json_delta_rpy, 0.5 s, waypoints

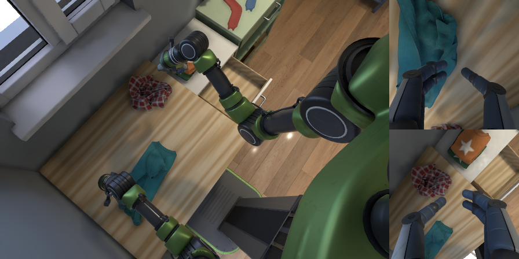R 571 -262 1053, 19 -17 -97, -68 -73 0, 30, tips 0 -24 146, 12 23 147, -12 23 147. L 483 236 846, 1 0 -100, 90 44 1, 26, tips 0 22 145, 12 -21 146, -12 -21 147. Base. Camera 210 106 1918, 15 -24 -96, -79 -61 3

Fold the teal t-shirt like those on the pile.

{"right": {"position": {"x": 0.1, "y": -0.5, "z": -0.6}, "thumb": {"thumb_x": 0.0, "thumb_y": 0.1, "thumb_z": 0.0}, "index": {"index_x": 0.0, "index_y": 1.5, "index_z": -0.5}, "middle": {"middle_x": 0.0, "middle_y": -0.4, "middle_z": -0.1}}, "left": {"position": {"x": 0.7, "y": -14.6, "z": -12.8}, "rotation": {"roll": 0.0, "pitch": 0.0, "yaw": -6.9}, "thumb": {"thumb_x": 0.0, "thumb_y": -0.1, "thumb_z": 0.0}, "index": {"index_x": 0.0, "index_y": -0.4, "index_z": 0.2}, "middle": {"middle_x": 0.0, "middle_y": -0.4, "middle_z": 0.0}}, "base": {"forward": -0.2, "left": -0.1, "turn_left": 0.0}}
